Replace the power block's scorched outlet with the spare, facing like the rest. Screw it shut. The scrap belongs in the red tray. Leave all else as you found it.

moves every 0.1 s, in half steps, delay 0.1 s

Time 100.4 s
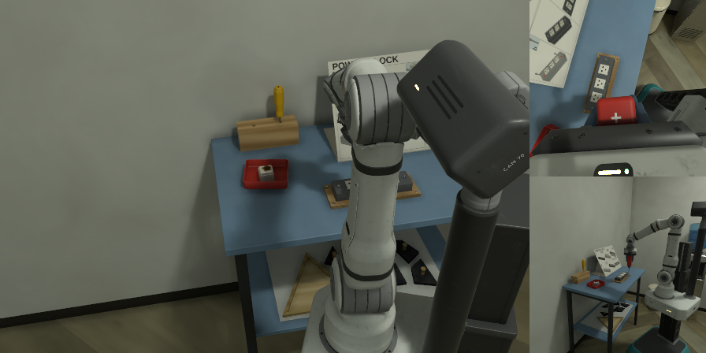C538 R557689507539591515536500407042e536598413

R528508455499562498500
R527510456500562500500
R525510458500562500500
R525512458500562500500
R524512459500562500500
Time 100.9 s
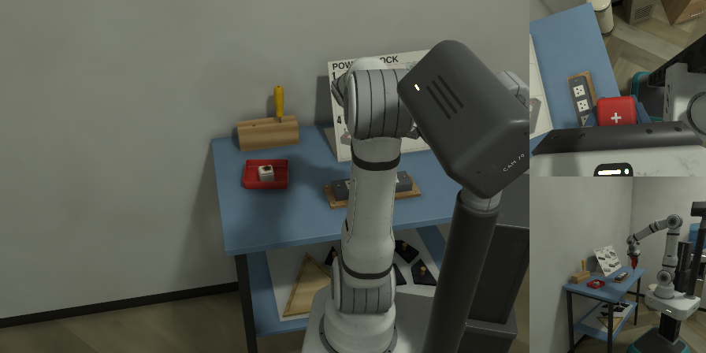C538 R564692496541591492482500402042e536598417

R522516460500562500500
R522522463500560500500
R519530465500560500500
R515536468500562500500
R512546473500562500500
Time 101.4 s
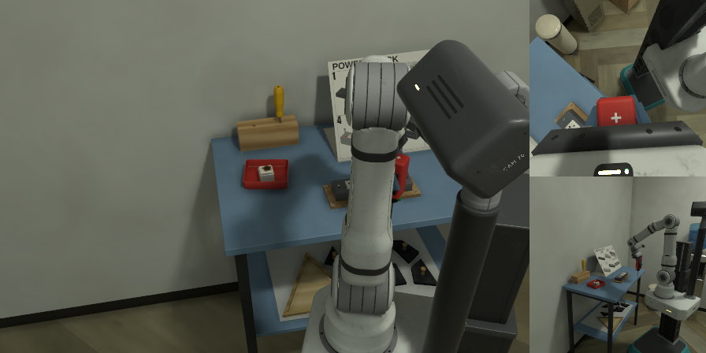C538 R570698487531591473434500425042e538598424

R510560480500560500500
R504578489500556500500
R499592498500552500500
R495596506500548500500
R495590509500542500500
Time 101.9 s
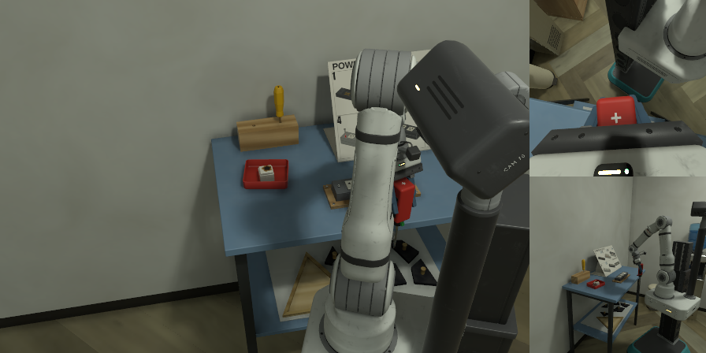C538 R571717483514591461406500466042e544602443

R494568518500530500500
R494542525500518500500
R493518531
R495504526
R498498520503500500500
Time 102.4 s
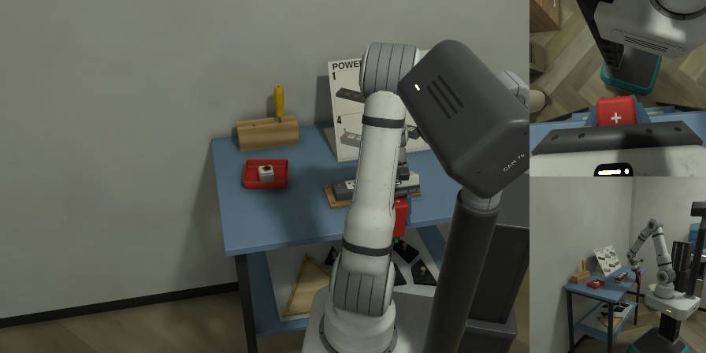C538 R570730489506591458401500485042e548607456

hold
R499498508
hold
hold
R500498497
R503494485
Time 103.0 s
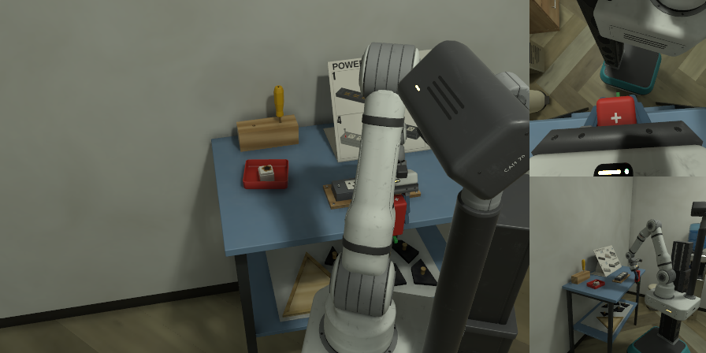C538 R570730489506590457401500485042e548607456

R506478475503492500500
R506456472500484500500
R504428482500472500500
R504404492500462500500
R503388498500454500500
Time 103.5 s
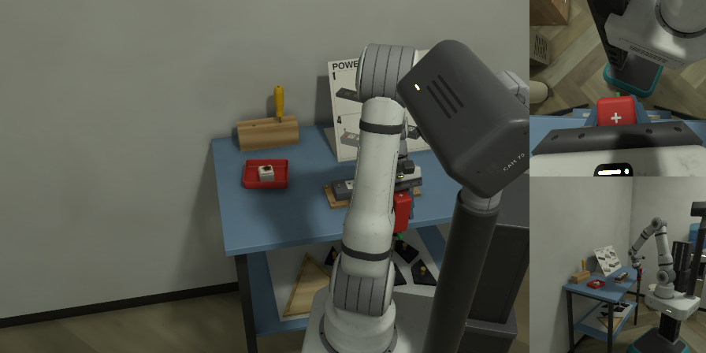C538 R571717484513591461405500468042e544601441

R502386503499452498500
R491392517499448498500
R479406534497442500500
R460430559498440501500
R445452576500440500500
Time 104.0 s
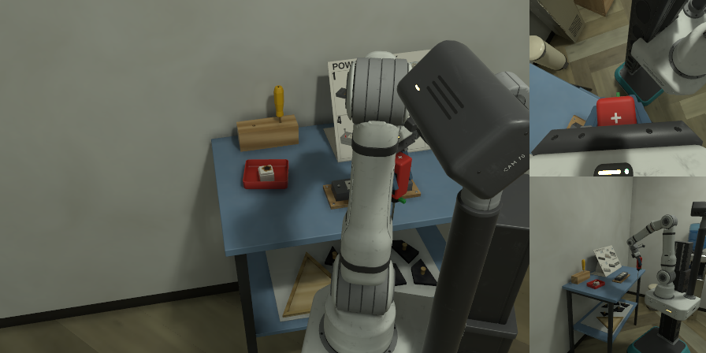C538 R567693491530591471431500428042e538598425

R435468589500440500500
R430476592500440500500
R430480595500442500500
R430480595501442502500
R428480596501440502500
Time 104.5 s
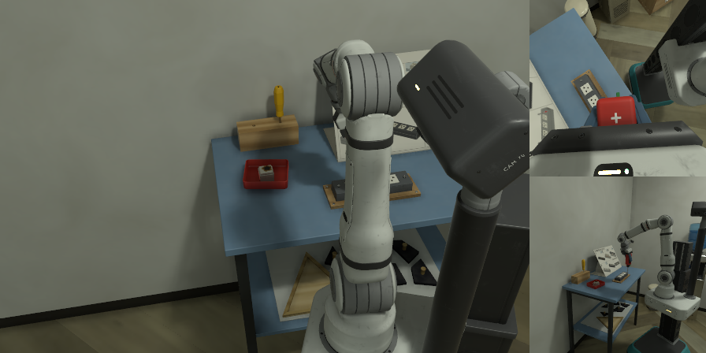C538 R550686514541591489476500403042e535599433

R427480595501440502500
R425482596500440500500
R427482598500440500500
R425484596501440502500
R424486597501440502500
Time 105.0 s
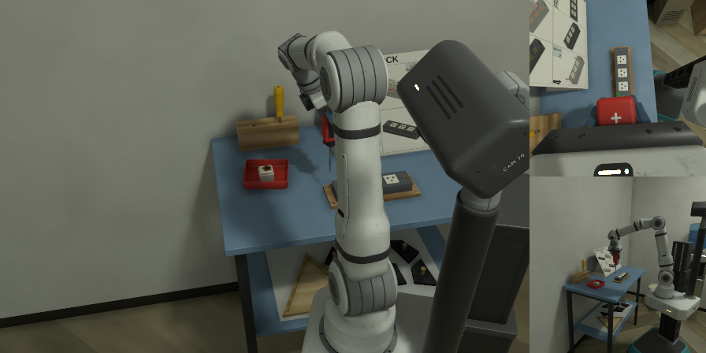C538 R531681538541591511528499404042e530602444

R422488596501440502500
R421492597501438502500
R421494597501438502500
R422494596503438500500
R422496596503440500500
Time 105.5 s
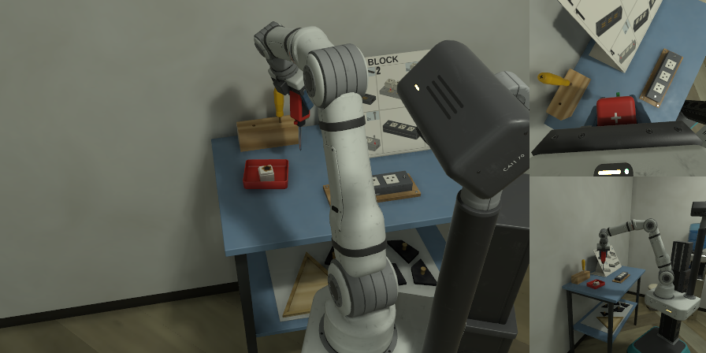C538 R512679562529591530573500431042e523607457

R421496594501440502500
R420498595500440500500
R421498597500438500500
R420498595501438502500
R423498593502440503500
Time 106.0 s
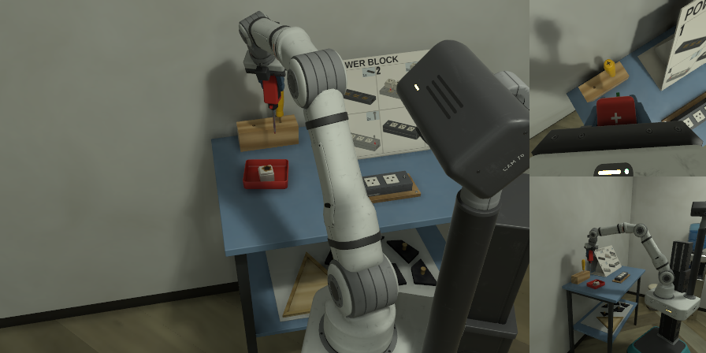C538 R491679585510591540598499478042e517618474

R430500582501446502500
R440500572503454500500
R457498552501466502500
R475498532501480502500
R491498515501490502500
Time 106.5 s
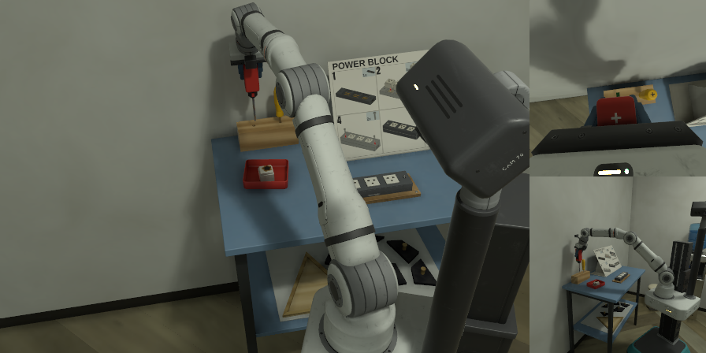C538 R478679600495591542599500513042e512632488

hold
hold
hold
R500496500
hold
hold
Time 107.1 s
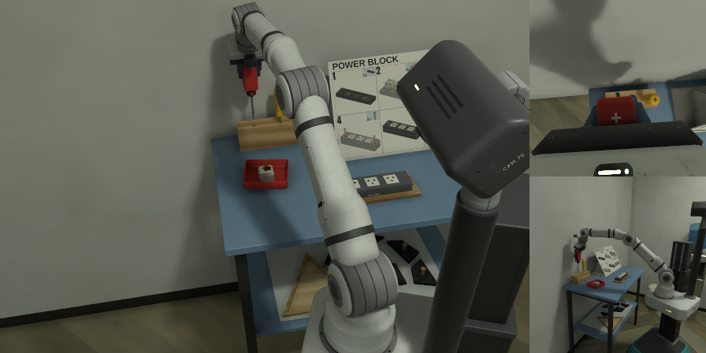C538 R477679601494591542599500515042e512633489

hold
R500510503
R499526508
R499550508
R500568503
R500576500
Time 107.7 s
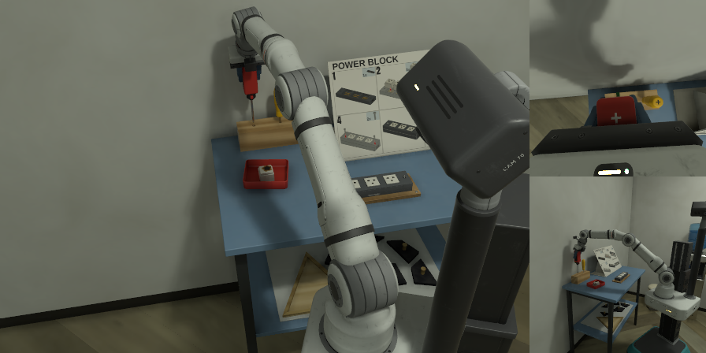C538 R477686603494591542599500515042e512634490

R502572499
R502556499
R502536499
R499514498
hold
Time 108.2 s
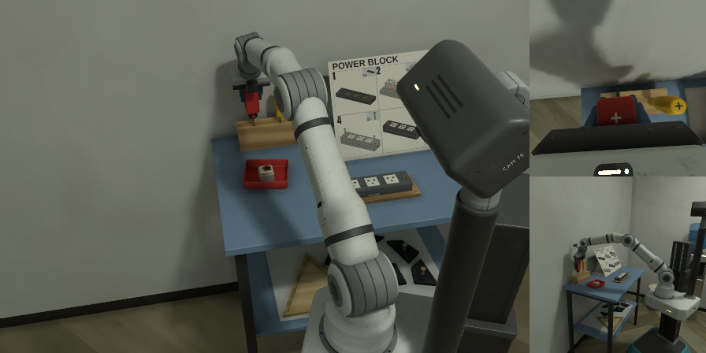C538 R477701603494590542599500515042e511635491

hold
R502498499
hold
R502500499500500500516
hold
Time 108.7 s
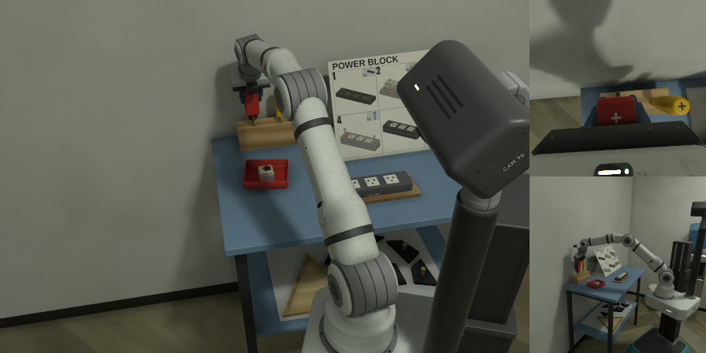C538 R477701602493590542599500515042e512635490

hold
R500500500
hold
hold
hold
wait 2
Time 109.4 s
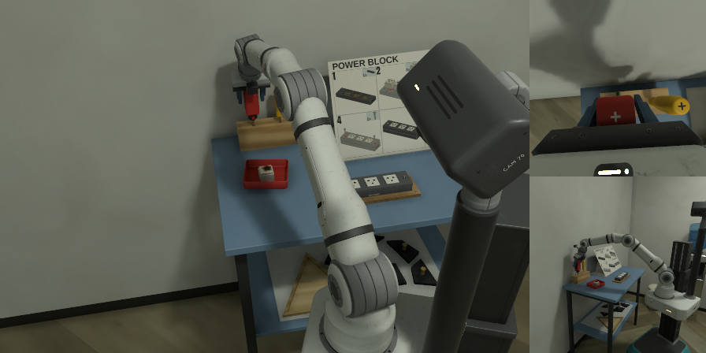C538 R477701602494590542599500515058e511635491

hold
R500488497500500500522
R501472494
R503444488
R504422482
R503406478
R505402474
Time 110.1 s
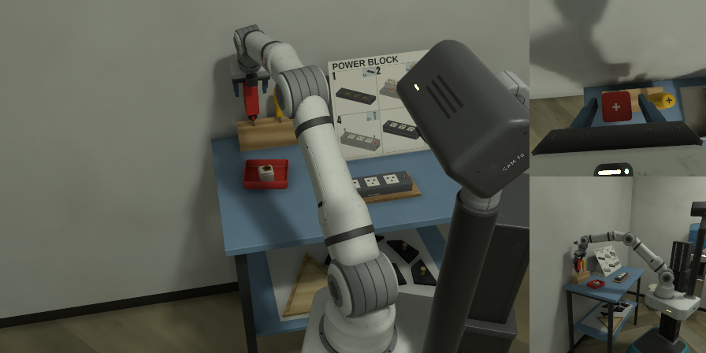C538 R478689600494590542599500515080e513630486

R511412456
R519426437
R524444423
R525460422
R521476438
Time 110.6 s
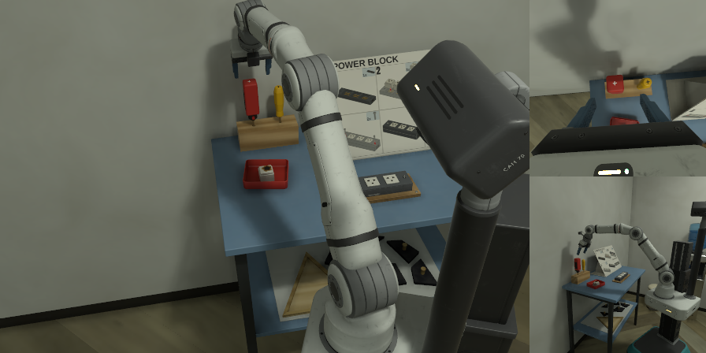C538 R482670586493590543599500515080e517616471

R514486459
R505496484
hold
R500500500
hold
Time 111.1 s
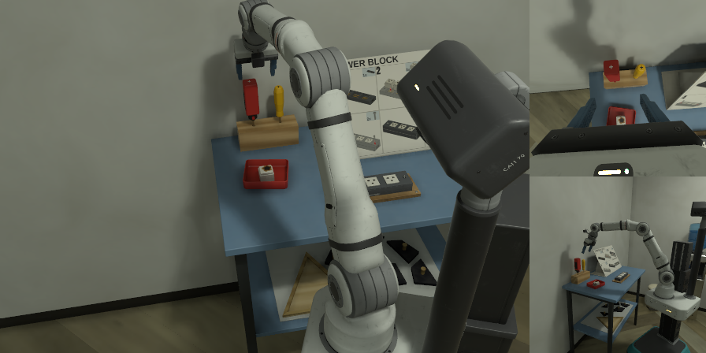C538 R484668579494590542599500515080e519613466

hold
hold
hold
hold
hold
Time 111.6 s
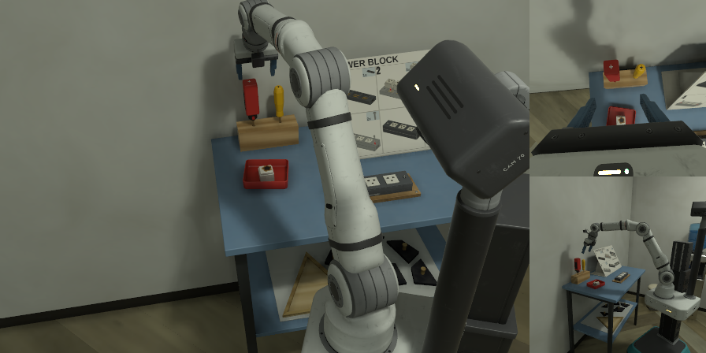C538 R484668579494590542599500515080e519613466

hold
hold
hold
hold
hold
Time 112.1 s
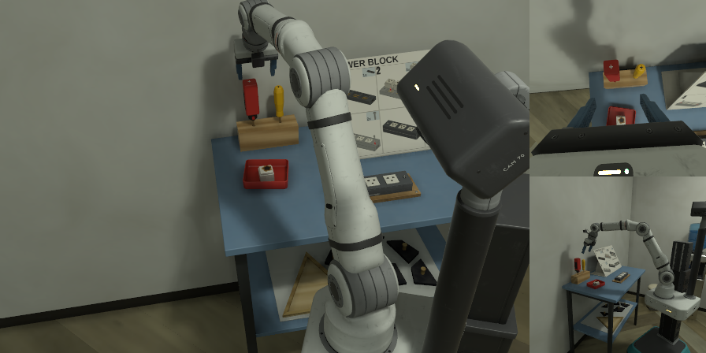C538 R484668579494590542599500515080e519613466

done
